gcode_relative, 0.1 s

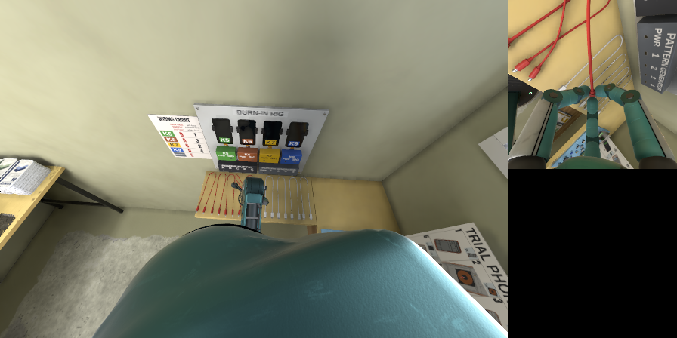R 351 -222 115, 11 -53 -84, -17 -84 51, 9, tips 0 -12 151, 11 6 151, -12 7 150. Base. Head -30 57. Camera 91 -35 855, 47 -27 -84, -49 -87 0

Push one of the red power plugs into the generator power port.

G91 G1 X5.4 Y-4.3 Z0.2 A-3.9 B2.1 C7.3 S0.3
